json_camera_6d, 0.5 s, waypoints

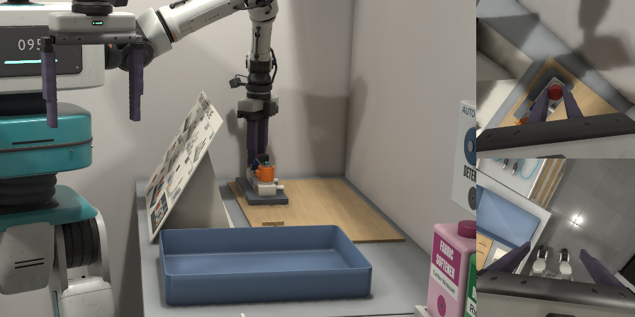R -233 -69 1243, -2 97 24, -87 10 -48, 128. L 49 2 2028, -2 97 25, 56 -19 80, 33. Base. Camera 566, 2 -97 -24
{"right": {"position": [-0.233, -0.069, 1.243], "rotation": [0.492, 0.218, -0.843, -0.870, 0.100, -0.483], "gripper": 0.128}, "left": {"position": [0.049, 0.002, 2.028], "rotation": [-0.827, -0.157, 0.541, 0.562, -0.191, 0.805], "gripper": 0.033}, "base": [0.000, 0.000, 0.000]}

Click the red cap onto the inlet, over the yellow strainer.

{"right": {"position": [-0.233, -0.068, 1.243], "rotation": [0.492, 0.218, -0.843, -0.870, 0.100, -0.482], "gripper": 0.128}, "left": {"position": [0.049, 0.000, 2.027], "rotation": [-0.826, -0.153, 0.542, 0.563, -0.184, 0.806], "gripper": 0.048}, "base": [0.000, 0.000, 0.000]}
